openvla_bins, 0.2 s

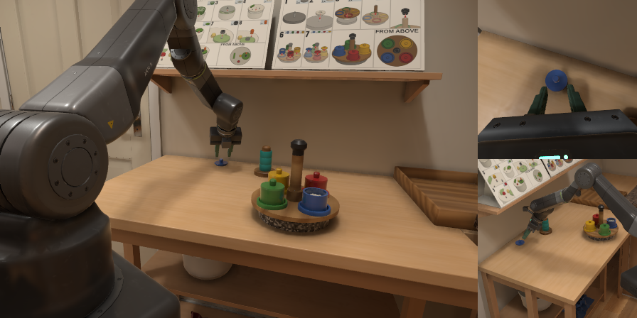R -60 -23 1073, -13 63 77, 98 -1 18, 36. Base. Camera 1168, 3 -97 -25

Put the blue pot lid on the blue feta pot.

123 124 146 136 126 129 84 128 128 128
